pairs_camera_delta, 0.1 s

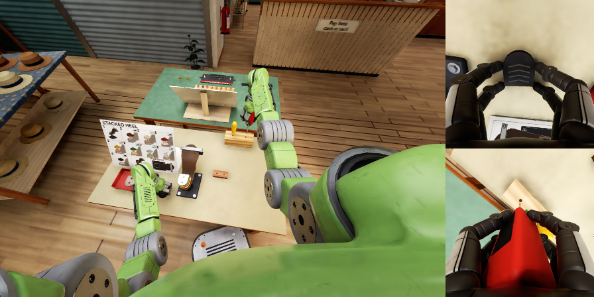R 155 -166 858, 0 54 84, -81 49 -32, 20, tips 20 -18 145, 18 18 145, -18 17 145, -18 -18 145. L -345 241 852, 0 54 84, -100 -1 1, 45, tips 18 29 147, 18 -32 147, -18 -32 147, -18 30 147. Base. Camera 861, 0 -54 -84

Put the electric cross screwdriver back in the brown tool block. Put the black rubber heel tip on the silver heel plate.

R: position x=-1 y=-1 z=-1 grip=-15 thumb thumb_x=-1 thumb_y=+21 thumb_z=-9 index index_x=+0 index_y=-32 index_z=-16 middle middle_x=+0 middle_y=-31 middle_z=-16 ring ring_x=+0 ring_y=+31 ring_z=-15 | L: position x=+0 y=+2 z=+2 rotation rx=-0.2 ry=-0.1 rz=+0.1 grip=-17 thumb thumb_x=+0 thumb_y=-14 thumb_z=-4 index index_x=+0 index_y=+19 index_z=-5 middle middle_x=+0 middle_y=+18 middle_z=-5 ring ring_x=+0 ring_y=-18 ring_z=-5 | base forward=+0 left=+0 turn_left=+0.0
